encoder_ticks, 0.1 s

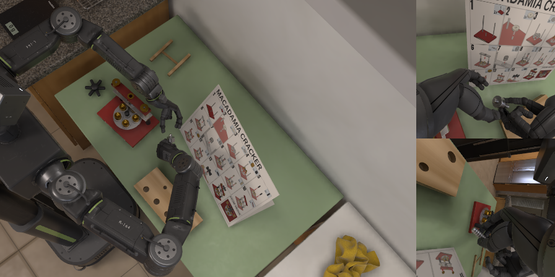R joints 81 80 -104 117 131 -44 -142, 412 -223 128, 58 41 -71, -66 74 -11, 6, tips 12 28 104, 20 46 105, 5 47 105, -9 36 47, -18 35 43. L joints 93 6 -107 87 95 -40 95, 451 -183 164, -51 -59 -62, -82 13 56, 55, tips 13 -5 105, 20 -73 105, 5 -73 105, -8 -34 55, -18 -33 50. Torso joints 738. Base. Camera 155 -612 1550, 25 21 -94, 74 -67 4
2966,2960,868,3379,3536,1547,437,6,12,28,104,20,46,105,5,47,105,-9,36,47,-18,35,43,3101,2120,832,3039,3124,1598,3134,55,13,-5,105,20,-73,105,5,-73,105,-8,-34,55,-18,-33,50,738,0,0,2048

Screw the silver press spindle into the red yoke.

2966,2961,868,3379,3537,1547,437,0,13,46,97,18,37,102,4,39,101,-9,35,47,-18,34,44,3098,2119,831,3041,3122,1601,3137,53,13,-7,105,20,-71,105,5,-71,105,-8,-34,56,-18,-33,50,738,0,0,2048
